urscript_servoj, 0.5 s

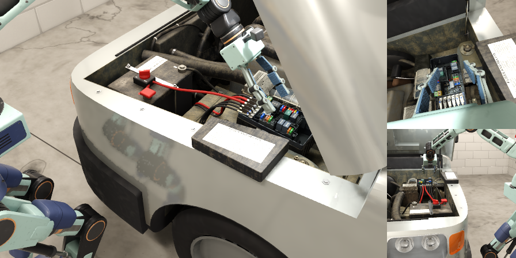R joints 28 52 -14 72 135 -37 89, 528 -563 135, 0 -72 -69, -100 0 -1, 73. Torso joints 314. Camera -238 -823 738, 61 41 -68, 57 -82 2
servoj([0.4836, 0.9099, -0.2501, 1.2508, 2.3517, -0.6536, 1.5446])
rq_move(120)
set_torso([0.314])

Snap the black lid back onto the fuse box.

servoj([0.3094, 0.7127, -0.5080, 1.7374, 2.1001, -0.4116, 1.8668])
rq_move(0)
